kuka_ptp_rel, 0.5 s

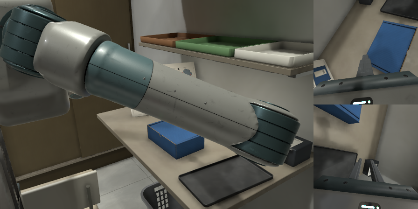R joints 63 40 -93 114 11 -66 -5, 677 -138 133, 76 14 -64, 63 8 77, 32. L joints 26 40 -31 112 48 -74 -15, 628 222 114, 45 -34 -83, -77 -61 -16, 0. Torso joints 910. Base. Camera 41 -753 581, 43 83 -35, 88 -48 -5

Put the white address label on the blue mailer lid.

R: PTP_REL {A1 -8.10, A2 4.70, A3 3.45, A4 -8.39, A5 -23.20, A6 14.40, A7 9.21}
L: PTP_REL {A1 8.00, A2 -2.56, A3 -11.05, A4 1.95, A5 -8.04, A6 -11.60, A7 -6.66}
